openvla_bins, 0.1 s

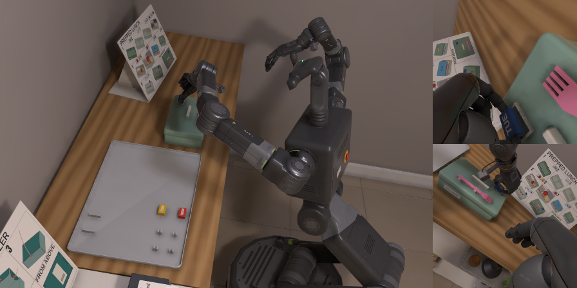R 265 -296 2089, -12 77 63, -99 -16 1, 96, tips 15 -12 123, 21 106 124, 4 106 125, -13 107 122, -28 104 102. L -143 -197 2172, -63 65 42, -8 49 -87, 21, tips 15 -22 124, 15 -73 125, 6 -45 63, -11 -43 56, -22 -42 51. Base. Camera 1321, 12 -77 -62

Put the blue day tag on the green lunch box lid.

128 128 128 128 128 128 255 128 128 128 128 128 128 128 128 128 128 128 128 128 128 128 128 128 129 128 128 128 17 128 128 128 128 128 128 128 128 128 128 128 128 128 128 128 128 128 128
